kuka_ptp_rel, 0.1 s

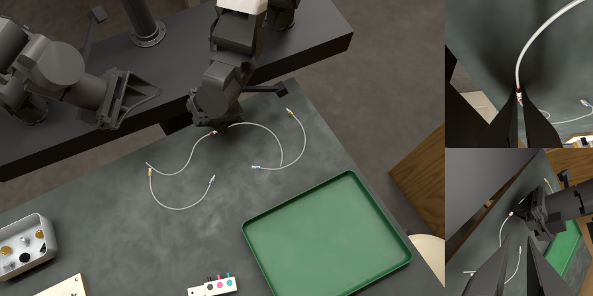R joints 48 -26 146 19 75 94, 194 -24 153, 22 64 -74, 58 52 62, 22. L joints 44 5 142 11 70 -40, 245 76 14, 2 -50 -87, 100 4 0, 6. Camera 573 29 637, -41 5 -91, 35 93 -11

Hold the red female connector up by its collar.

L: GRIP(0.0)
